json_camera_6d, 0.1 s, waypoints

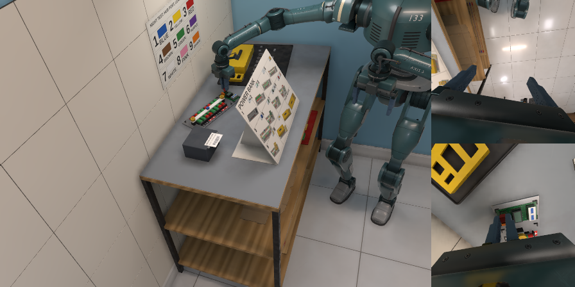R 47 -277 1758, 12 72 68, 73 40 -55, 12. L 546 -132 1253, 13 72 68, 74 38 -55, 110. Base. Camera 1044, -13 -72 -68
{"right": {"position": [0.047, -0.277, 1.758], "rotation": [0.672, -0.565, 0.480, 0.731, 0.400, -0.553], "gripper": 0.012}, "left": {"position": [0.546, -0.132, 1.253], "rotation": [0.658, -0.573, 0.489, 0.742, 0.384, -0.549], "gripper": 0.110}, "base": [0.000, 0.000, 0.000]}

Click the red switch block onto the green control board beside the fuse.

{"right": {"position": [0.048, -0.271, 1.765], "rotation": [0.672, -0.564, 0.480, 0.730, 0.394, -0.558], "gripper": 0.008}, "left": {"position": [0.546, -0.133, 1.252], "rotation": [0.658, -0.573, 0.489, 0.742, 0.384, -0.549], "gripper": 0.110}, "base": [0.000, 0.000, 0.000]}
